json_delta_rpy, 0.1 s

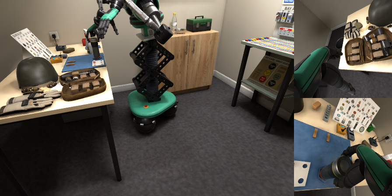R 460 -7 914, 0 2 -100, 93 -37 0, 66, tips 15 6 124, 23 87 126, 6 88 126, -10 40 66, -21 39 59. L 346 478 1032, 0 1 -100, -85 -53 -1, 96, tips 15 12 123, 21 -106 124, 4 -106 125, -12 -107 122, -28 -104 102. Base. Camera 388 1541 1207, -19 -84 -51, -97 25 -5

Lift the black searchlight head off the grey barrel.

{"right": {"position": {"x": -0.2, "y": 0.1, "z": -0.5}, "rotation": {"roll": 0.1, "pitch": 0.1, "yaw": -11.6}}}
